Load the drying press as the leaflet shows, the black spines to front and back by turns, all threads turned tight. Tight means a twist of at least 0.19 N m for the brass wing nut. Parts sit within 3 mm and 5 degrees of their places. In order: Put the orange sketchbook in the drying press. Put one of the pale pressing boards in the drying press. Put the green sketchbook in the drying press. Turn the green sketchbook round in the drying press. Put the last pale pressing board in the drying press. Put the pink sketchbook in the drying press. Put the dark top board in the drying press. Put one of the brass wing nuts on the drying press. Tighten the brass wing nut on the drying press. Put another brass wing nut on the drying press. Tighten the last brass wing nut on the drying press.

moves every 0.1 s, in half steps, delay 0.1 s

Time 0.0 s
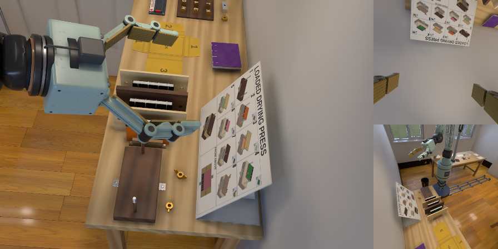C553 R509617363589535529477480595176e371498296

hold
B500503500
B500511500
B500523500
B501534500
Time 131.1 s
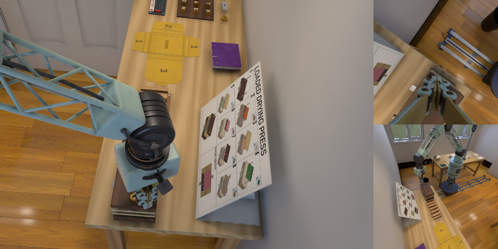C553 R493714348499600500410500457000e401561320

R481500486
R460500473500498500500
R449498472
R447498486500498500500
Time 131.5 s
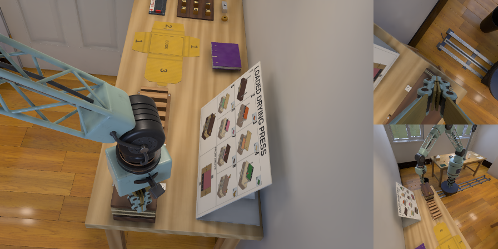C553 R486714344500600500410500456000e397556318

R455500512499496502500
R465500537
R473502551499498502500
R480500554499498502500
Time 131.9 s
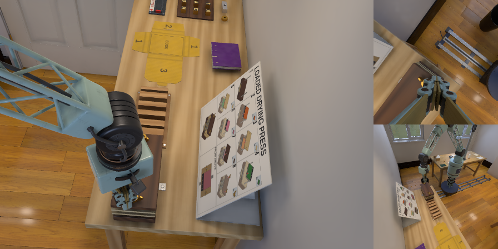C553 R478714350500600500411500454000e393552322

R505498548
R532502539501498503500
R548504528502496501500
R553504517
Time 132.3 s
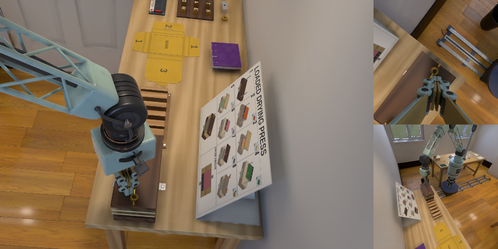C553 R482714358499600499412499453000e396557327

R546502491501498498500
R535502463501498498500
R530500448
R525500445501498498500
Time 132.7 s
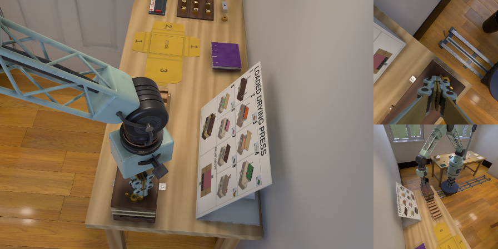C553 R491714352499600500413499451000e400561324

R498500451501496498500
R469500459
R453500470
R450500482498498499500
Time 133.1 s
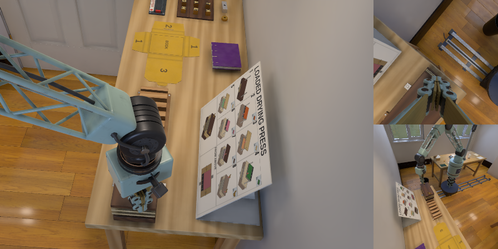C553 R487714344500600501413501450000e398556318

R454500509
R462498535499496502500
R468502551
R476500553
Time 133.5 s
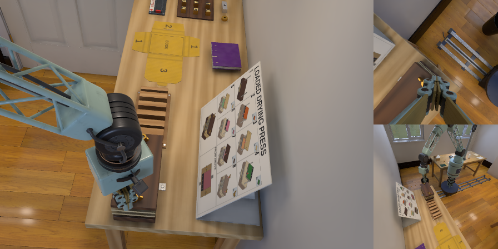C553 R477715351501600500414501448000e393552321

R501498548499498502500
R529500540
R548504533501498503500
R553504521502496501500
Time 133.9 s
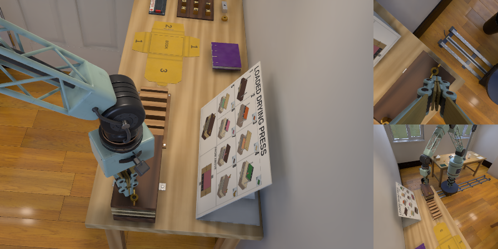C553 R483714359499600499415499447000e395557327

R546502494
R536498469
R521490471
R511480486
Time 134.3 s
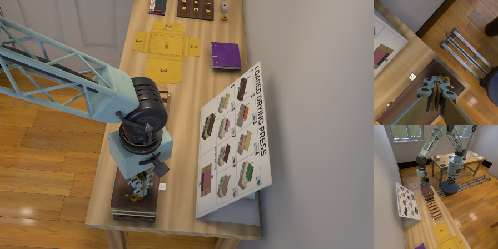C553 R490713355499600500416499446000e399560324

R502474497
R498474499498498499540
R493480496498498499540
R488486493500500500540
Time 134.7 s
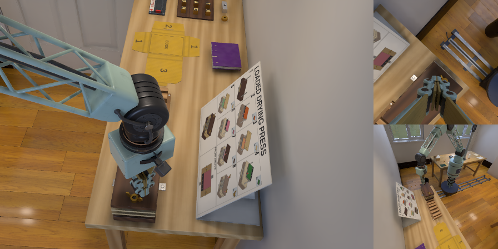C553 R489709354500600500416500445004e397557323

R483492489500502500540
R481498488500500500536
R481502488
R485508490
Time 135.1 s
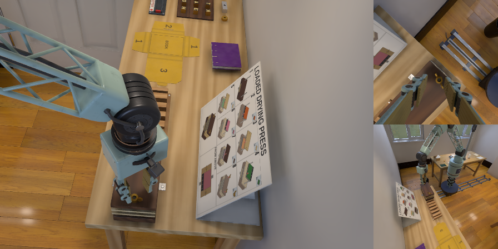C553 R485708351501600500416501446054e394554322

R492518495
R498524499
R500528500
R499526502
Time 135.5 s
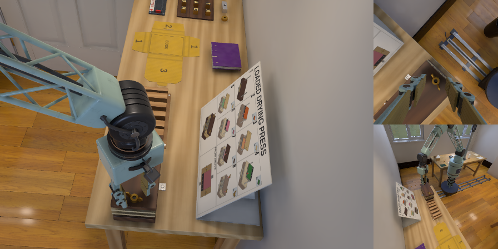C553 R484713351500600500416500446054e396555322

hold
R500504500
hold
R500500500500500500460
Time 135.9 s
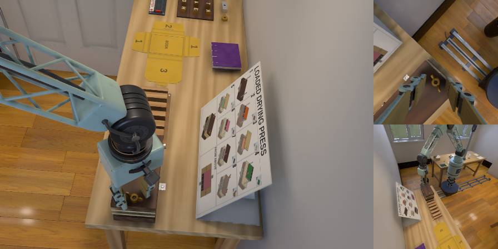C553 R484715351500600500416500446054e397556323

hold
R500500500
hold
hold
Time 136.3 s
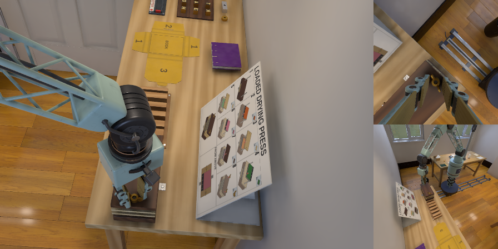C553 R484715351500600500416500446022e397556323

hold
hold
hold
R500500500500518500494
R500500500500546500500
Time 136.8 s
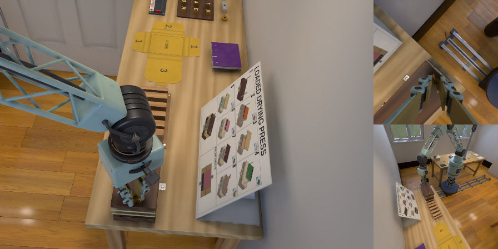C553 R484715351500600500411500454019e397556323

R500500500500550500500
R498500499500528500500
hold
hold
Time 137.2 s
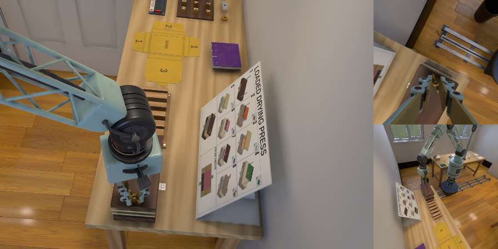C553 R484715351500600500404500471019e397556323

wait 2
R498500499500530500500
R498500499500560500500
R498500499500572500500
R498500499500574500500
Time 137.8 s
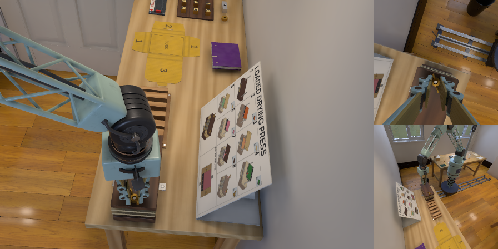C553 R484715351500600500400500506019e397556323

R498500499502574501500
R498500499502570501500
R498500499499546502500
hold
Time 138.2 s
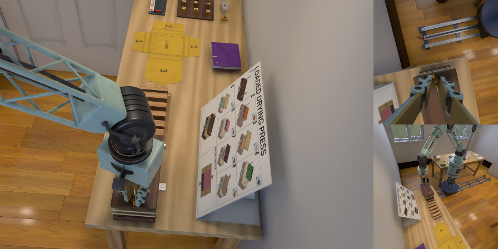C553 R485715351500600501412500548019e397556322

hold
hold
R497500501500504500520
hold
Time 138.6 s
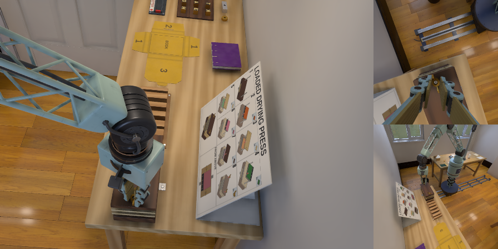C553 R485715351500600500413500549020e397556322

hold
hold
hold
hold
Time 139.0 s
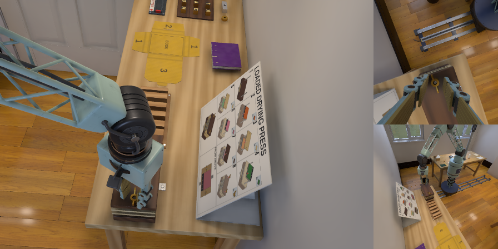C553 R484715351500600500414500551040e397556322

R500494500
R498482499
R490466496503500495516
R478448491505500489500
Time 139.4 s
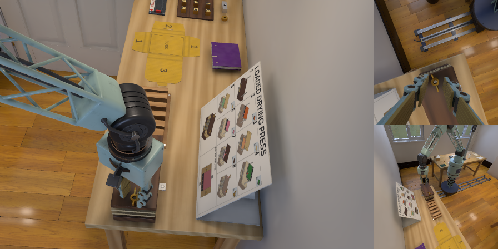C553 R483710351503600502414501551043e394553321

R462438485507500481540
R451438484509500475540
R442444480510500473540
R440446479509500475540
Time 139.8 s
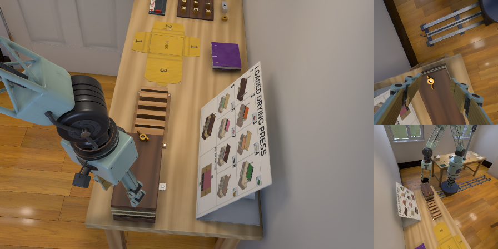C553 R474699347519598507415513551091e376534315

R446452480508500476540
R462466485505500484534
R478480491503500492500
hold
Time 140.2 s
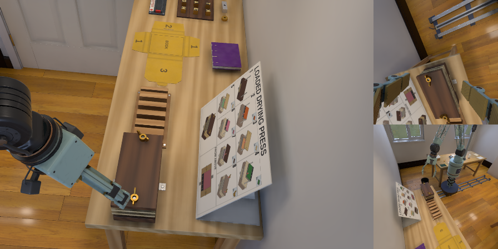C553 R465691344533594512418523552140e362523310

hold
hold
R500500500
hold
